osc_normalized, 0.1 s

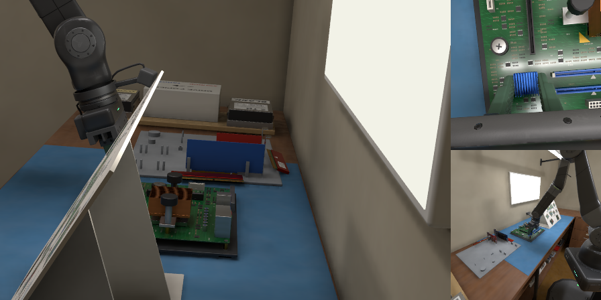R 424 -280 807, 29 -20 -94, -56 -83 0, 31. Base. Camera -111 -1315 1171, 56 79 -26, 83 -56 7

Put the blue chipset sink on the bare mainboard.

[-0.001, 0.000, -0.012, 0.000, 0.000, 0.000, 0.70, 0.000, 0.000, 0.000]
